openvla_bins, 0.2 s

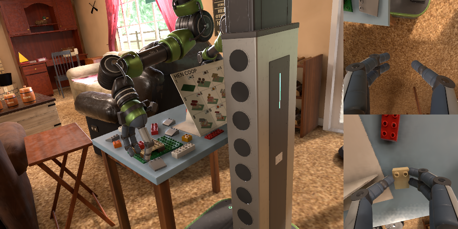R 228 -95 1442, 1 96 28, -48 -24 85, 25, tips 0 -20 144, 12 22 146, -12 22 146. L -88 108 706, 13 94 32, 65 17 -74, 42, tips 0 30 145, 12 -29 146, -12 -29 147. Base. Camera 462, -13 -94 -33

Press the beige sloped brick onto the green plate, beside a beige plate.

107 133 122 135 148 131 21 128 128 128 128 128 128 128 128 128 128 128 128 128 128 128 86 128 128 128 128 128 128 128 128 128 128 128 128
